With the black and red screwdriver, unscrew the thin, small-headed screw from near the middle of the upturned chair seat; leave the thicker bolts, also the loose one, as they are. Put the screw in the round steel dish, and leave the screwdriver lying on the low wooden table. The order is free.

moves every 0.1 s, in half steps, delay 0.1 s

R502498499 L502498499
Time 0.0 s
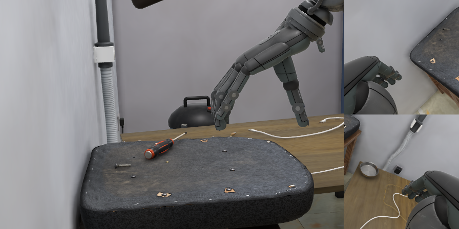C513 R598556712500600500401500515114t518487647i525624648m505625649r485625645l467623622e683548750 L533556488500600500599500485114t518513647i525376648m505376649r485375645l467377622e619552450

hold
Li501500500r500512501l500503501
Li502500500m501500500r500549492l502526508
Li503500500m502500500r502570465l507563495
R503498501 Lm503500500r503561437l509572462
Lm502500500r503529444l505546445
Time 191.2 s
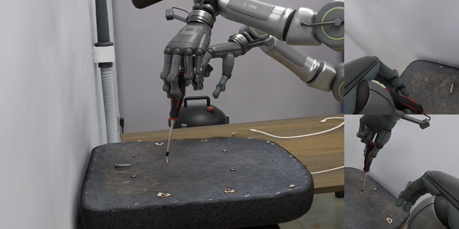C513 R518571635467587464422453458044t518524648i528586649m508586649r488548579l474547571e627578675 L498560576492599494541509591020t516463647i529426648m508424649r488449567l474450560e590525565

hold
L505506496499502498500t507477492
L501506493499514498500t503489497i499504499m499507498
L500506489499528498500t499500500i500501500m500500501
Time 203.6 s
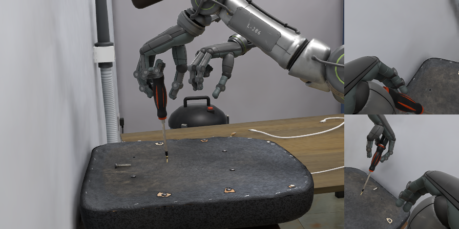C513 R518571635467587464422453458044t518524648i528586649m508586649r488548579l474547571e627578675 L488559575492600499589507455034t518470648i528418649m508418649r488453578l474452569e586545534

L496492506501552504500
Ll501500501
hold
hold
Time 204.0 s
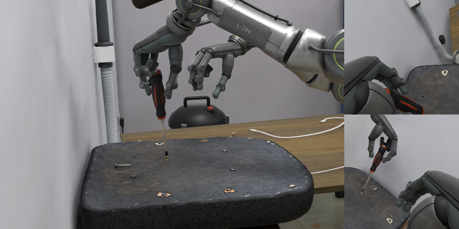C513 R518571635467587464422453458044t518524648i528586649m508586649r488548579l474547571e627578675 L487559576490600502572508431034t518470648i528418649m508419649r488452578l475453570e584537530

hold
Lt500498500i500501500m500503500
Lt500495500i500505500m500506500
Lt500492500i500508500m500509500
Lt500491500i500510500m500505500
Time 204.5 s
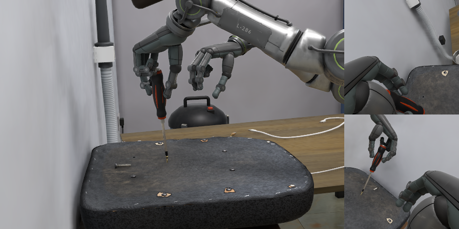C513 R518571635468587464422453458044t518524648i528586649m508586649r488548579l474547571e627578675 L487559576490600503572509431028t518467648i528421649m508422649r488452578l475453571e584537530

Lt500498499i500499500m500501499
Lt501489497i499500499m500506497r500500498l500500498
Lt502479493i499505498m499511495r500500496l500500497
Li499507497l501500497
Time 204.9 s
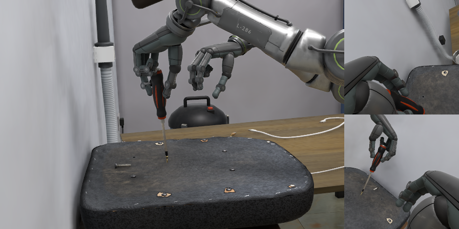C513 R518571635468587464422453458044t518524648i528586649m508586649r488548579l474547571e627578675 L487559576490600503572509431024t518465648i528424648m508423649r488452578l475453570e584537530

L504498500t501479493i499509497m499514494r500500496l501499497
L504500500t501481494i499508498m500514495r500500497l501499497
L504502499500488500500t500485496i499506499m500512496r500500497
L507506495502460499500r500499497l500500497
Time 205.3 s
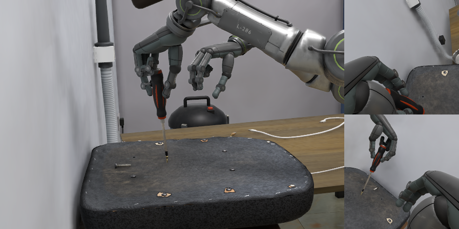C513 R518571635467587464422453458044t518524648i528586649m508586649r488548579l474547571e627578675 L487559576490600502572509431022t519463647i528425648m507423649r488452573l475452566e584538530

L509508490502434499500t500483495i499507498r500499497
L513508488504416499500t501480494i499508498m499513495r500499497l500500497
L517510489506404498500t503477492i499508497m499515494r499499497l500499498
L520508490506396498500t506476492i499508498m499516494l500499498
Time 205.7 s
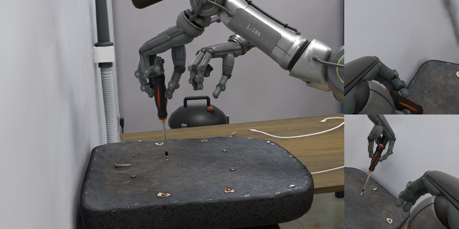C513 R518571635467587464422453458044t518524648i528586649m508586649r488548579l474547571e627578675 L489559574491600501592509463021t515463647i528426648m507423649r489451569l475452562e586545532

L525508492506390498500r499499498
L528508495504384500500m500515494r500498498l500499499
L530508501504382500500
L533508506503382501500
